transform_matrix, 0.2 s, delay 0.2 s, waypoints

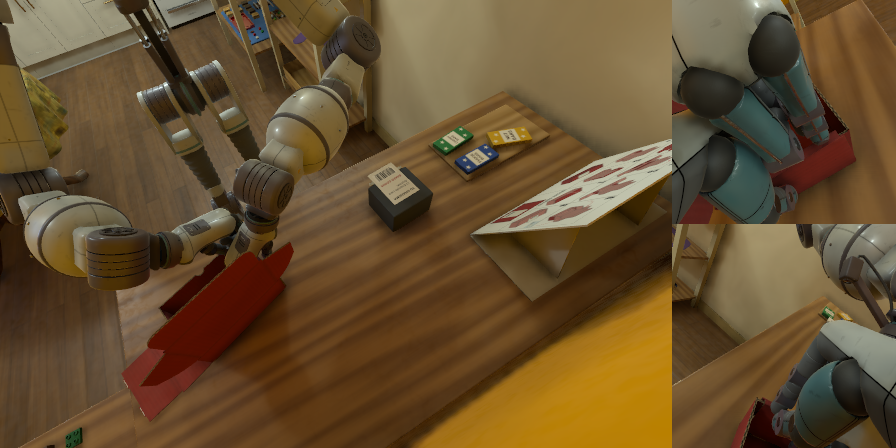R 526 -61 94, -4 14 -99, -24 96 14, 0, tips 19 47 152, 28 61 154, 9 54 86. L 582 -32 42, -3 14 -99, -30 94 14, 4, tips 23 -47 150, 30 -71 152, 7 -72 151. Base. Camera 952 35 688, -49 18 -85, 50 86 -11
right matrix: -0.970 -0.239 -0.040 0.526 -0.243 0.960 0.139 -0.061 0.005 0.145 -0.989 0.094; gripper: 0.000; thumb: 0.019 0.047 0.152; index: 0.028 0.061 0.154; middle: 0.009 0.054 0.086
left matrix: -0.953 -0.301 -0.034 0.582 -0.303 0.943 0.137 -0.032 -0.009 0.141 -0.990 0.042; gripper: 0.004; thumb: 0.023 -0.047 0.150; index: 0.030 -0.071 0.152; middle: 0.007 -0.072 0.151
base: 0.000 0.000 0.000

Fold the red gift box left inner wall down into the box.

right matrix: -0.973 -0.227 -0.042 0.528 -0.230 0.965 0.122 -0.063 0.012 0.128 -0.992 0.072; gripper: 0.001; thumb: 0.020 0.050 0.151; index: 0.027 0.067 0.155
left matrix: -0.954 -0.298 -0.043 0.584 -0.301 0.943 0.143 -0.030 -0.002 0.149 -0.989 0.031; gripper: 0.000; thumb: 0.025 -0.072 0.139; index: 0.029 -0.054 0.146; middle: 0.007 -0.066 0.149
